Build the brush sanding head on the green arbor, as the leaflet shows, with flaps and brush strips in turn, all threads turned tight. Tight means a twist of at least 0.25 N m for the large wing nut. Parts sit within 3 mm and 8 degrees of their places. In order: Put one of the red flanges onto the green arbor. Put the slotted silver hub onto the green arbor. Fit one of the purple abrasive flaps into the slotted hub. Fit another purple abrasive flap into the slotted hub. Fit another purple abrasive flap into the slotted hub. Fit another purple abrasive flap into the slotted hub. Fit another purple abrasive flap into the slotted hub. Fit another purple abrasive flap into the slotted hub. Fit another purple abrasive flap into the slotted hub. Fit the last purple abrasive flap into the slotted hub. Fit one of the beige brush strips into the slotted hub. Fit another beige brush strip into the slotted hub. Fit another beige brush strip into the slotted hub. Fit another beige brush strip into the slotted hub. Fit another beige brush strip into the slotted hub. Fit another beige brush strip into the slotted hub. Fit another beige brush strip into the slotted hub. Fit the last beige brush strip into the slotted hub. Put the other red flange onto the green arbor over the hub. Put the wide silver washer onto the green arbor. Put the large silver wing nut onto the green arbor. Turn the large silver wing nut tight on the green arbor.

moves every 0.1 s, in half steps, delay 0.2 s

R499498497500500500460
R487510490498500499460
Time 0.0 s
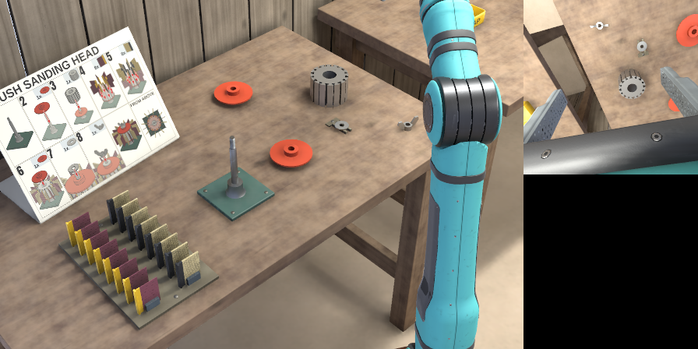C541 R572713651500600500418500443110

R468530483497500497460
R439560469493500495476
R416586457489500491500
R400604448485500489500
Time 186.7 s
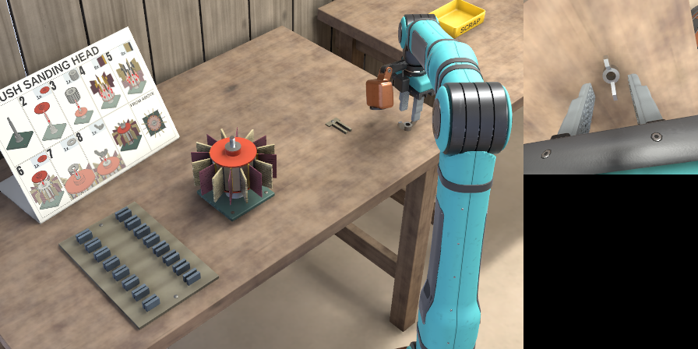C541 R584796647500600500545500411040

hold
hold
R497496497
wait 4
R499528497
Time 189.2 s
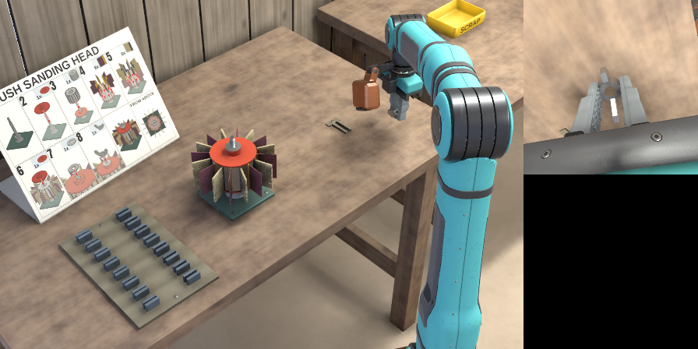C541 R573792642501600500544500410022

R350436417
R348440416
R347442416
R347444414
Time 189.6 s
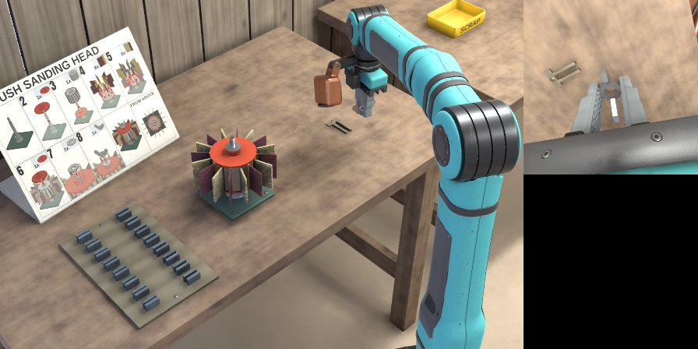C541 R549780629501600500544500410022

R347448414
R345452413
R345454415
R343456414
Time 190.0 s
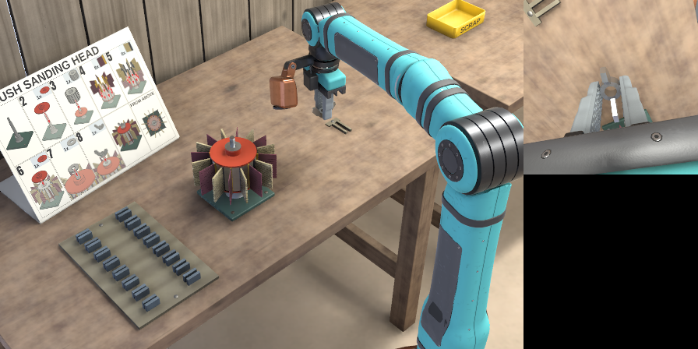C541 R524771615501600500544500410022

R343460414
R347466416
R361474423
R381484436
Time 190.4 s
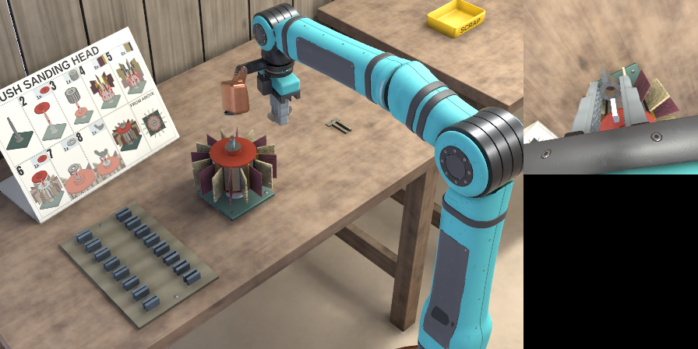C541 R498764601501600500544500410022

R419502456
R454514475
R483516489
hold
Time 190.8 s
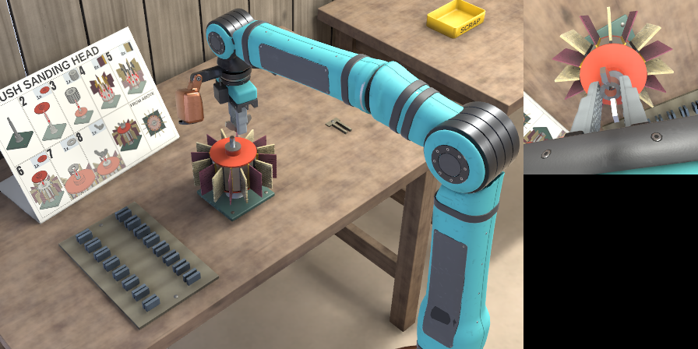C541 R477761590501600500544500410022

hold
hold
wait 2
R502498501
R504498502
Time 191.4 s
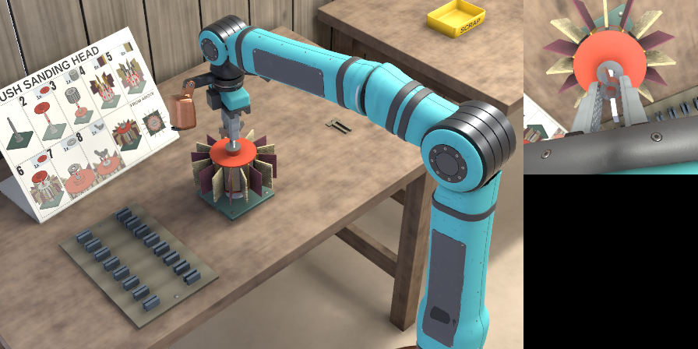C541 R475763589500600500544500410022

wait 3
R501498498
R501502498
R501504498
R503506499
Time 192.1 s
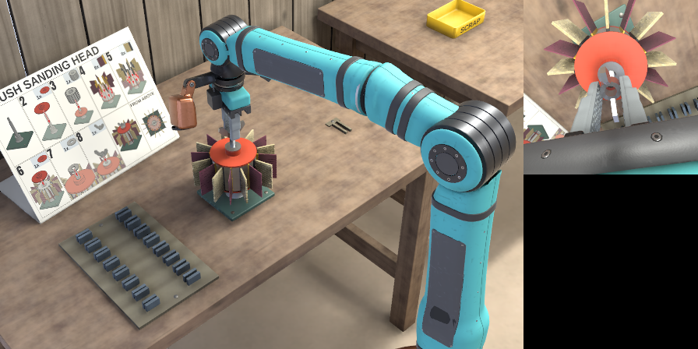C541 R475763589500600500544500410022

R503506499
R503508499
R503510499
R503512499
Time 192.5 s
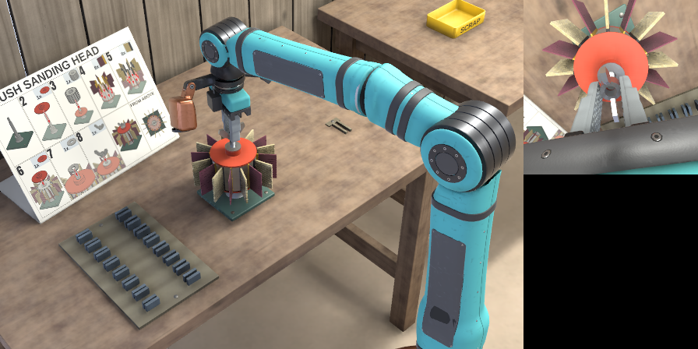C541 R475764589500600500544500410022

R503512499
R501510498
R501510498
R501510498
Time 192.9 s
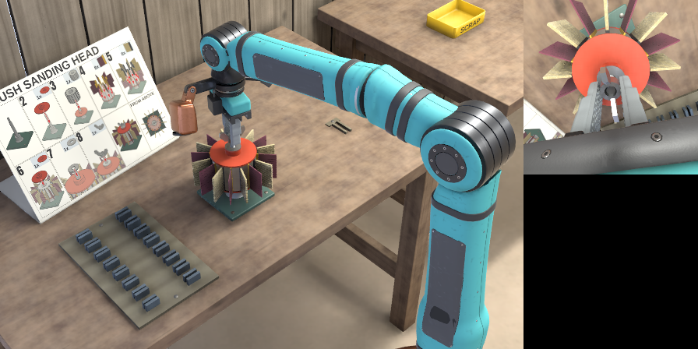C541 R475767589500600499544499410022

R503510499
R503506499
hold
hold
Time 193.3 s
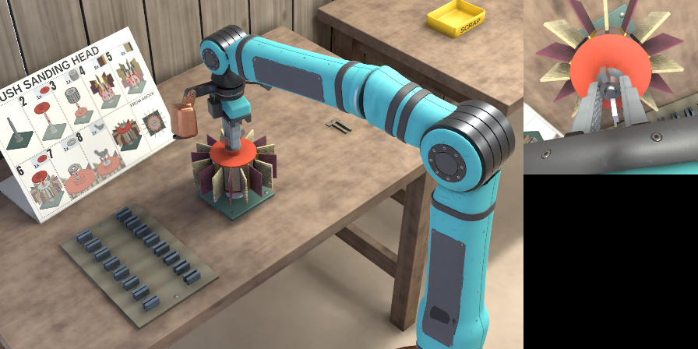C541 R475769589500600500544500410022

R503500499502534501500
R503500499502570501500
R503500499500608500500
R503500499500628500500
R503500499500636500500
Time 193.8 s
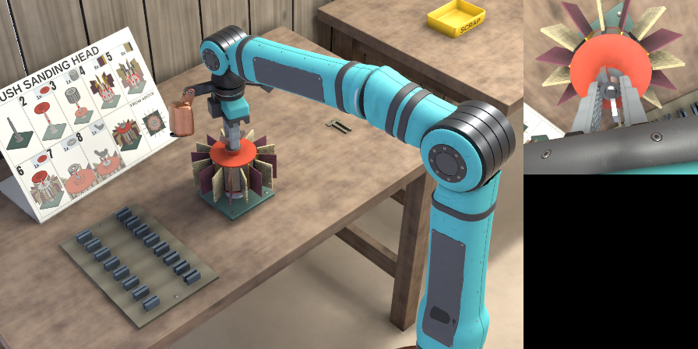C541 R475769589500600500530500405022

R503500499502640501500
R503500499502640501500
R503500499501638498540
R503500499501604498500
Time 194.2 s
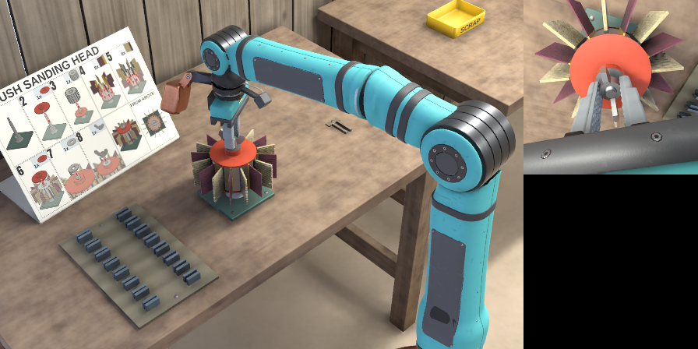C541 R475769589500600500457500410022

R503500499501560498500
hold
R503496499
R507486505
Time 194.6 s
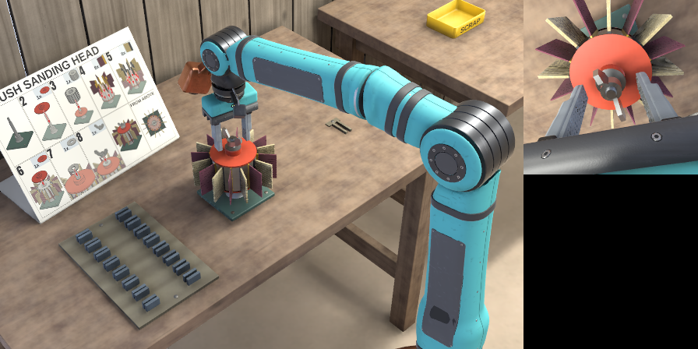C541 R475769589500600500411500454062

R512474513
R514472529500496500500
R515478543500490500500
R520490551500484500500
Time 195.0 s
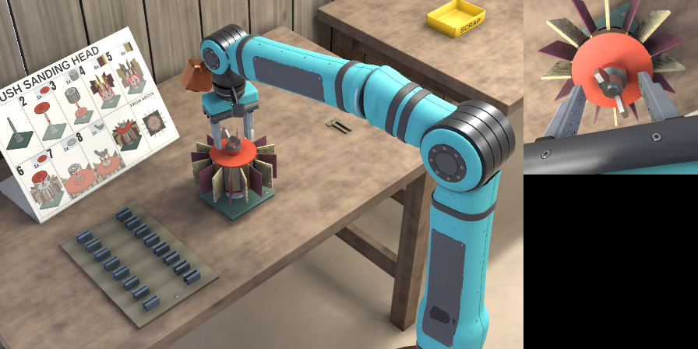C541 R475768590501600500410501456062

R533496550500480500500
R547498532500478500500
R557498515500478500500
R553498487502478501500
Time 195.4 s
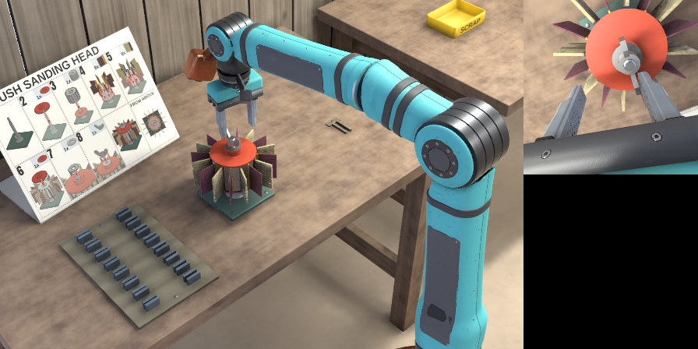C541 R478765597500600500414500449062

R542498465502478501500
R516498450500478500500
R492498445500478500500
R464498455500478500500
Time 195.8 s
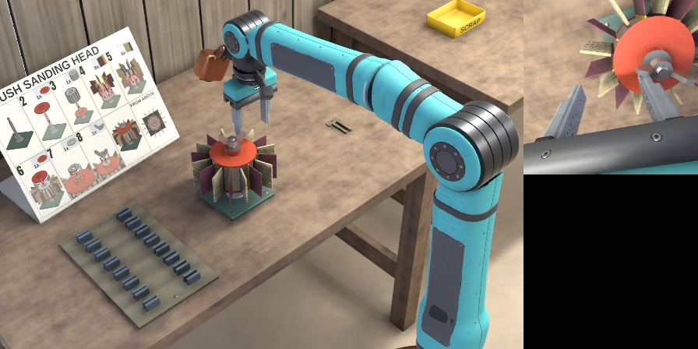C541 R487766598500600500421500439062

R447498472500478500500
R439498497500476500500
R440500521498476499500
R457500543498478499500
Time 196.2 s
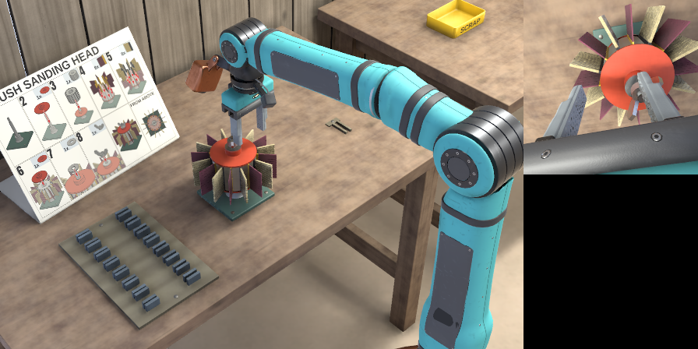C541 R483765590500600501429501429061

R476500559499478502500
R504498560499480502500
R526498552501478503500
R544498529500478500500
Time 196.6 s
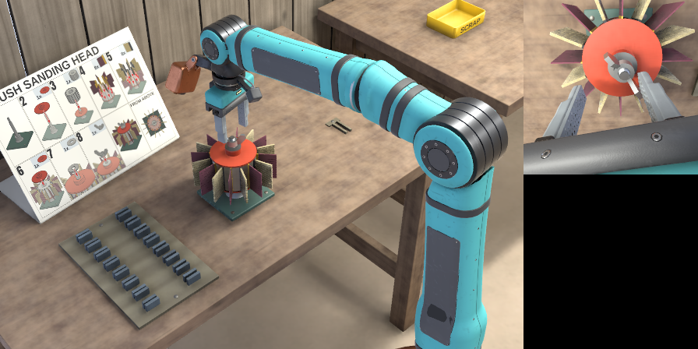C541 R475766596501600500439500420062

R555498509502478501500
R549498481500478500500
R537498461500478500500
R513496447500478500500
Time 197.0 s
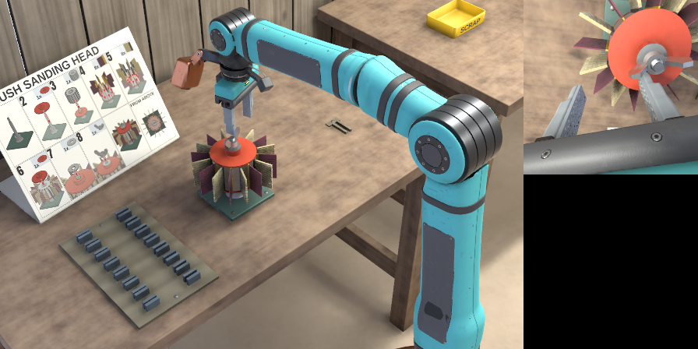C541 R480766602500600500450500413062

R489498443500478500500
R462498454500478500500
R445498471500478500500
R436500498500478500500
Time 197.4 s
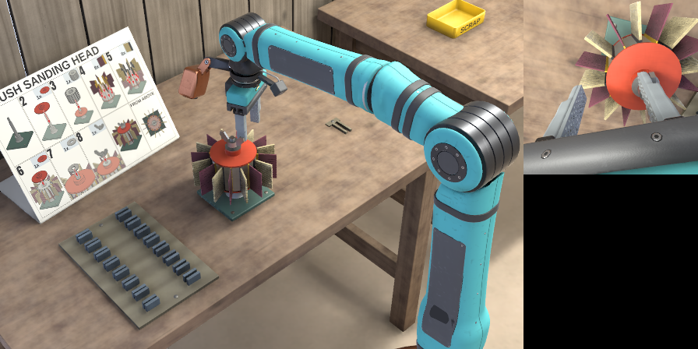C541 R483766595500600500461500408061

R439500523500478500500
R456500545500478500500
R477500556499478502500
R506498554499478502500
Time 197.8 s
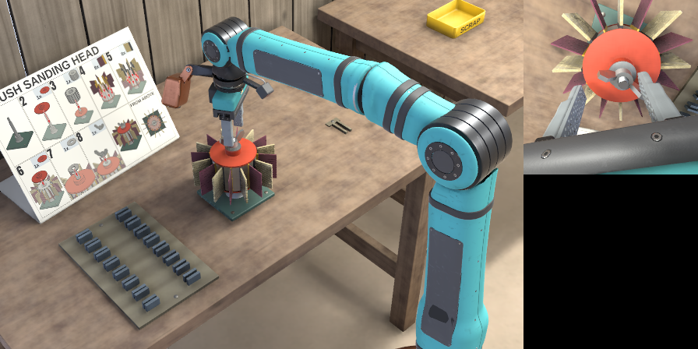C541 R474766593500600501474501404062

R529496546499478502500
R546496525500478500500
R553498502500478500500
R548498477500478500500
